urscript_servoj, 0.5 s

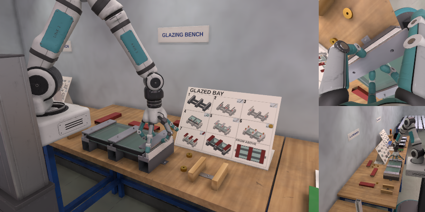R joints 45 22 129 -1 28 -134, 341 -284 96, 0 -2 -100, 0 100 -2, 46, tips 0 -34 135, 111 -36 131, 17 24 133, -17 24 133, -113 -37 129. Torso joints 753. Base. Camera -368 -769 512, 80 52 -30, 54 -84 -2
servoj([0.7833, 0.3783, 2.2601, -0.0258, 0.4895, -2.3334])
rq_move(181)
set_thumb([0.000, -0.034, 0.135])
set_index([0.111, -0.036, 0.131])
set_middle([0.017, 0.024, 0.133])
set_ring([-0.017, 0.024, 0.133])
set_little([-0.113, -0.037, 0.129])
set_torso([0.753])
set_base([0.000, 0.000, 0.0000])

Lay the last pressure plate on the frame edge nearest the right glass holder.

servoj([0.7824, 0.4026, 2.2603, -0.0277, 0.4644, -2.3304])
rq_move(205)
set_thumb([0.000, -0.021, 0.127])
set_index([0.111, -0.036, 0.132])
set_middle([0.012, 0.015, 0.127])
set_ring([-0.012, 0.015, 0.127])
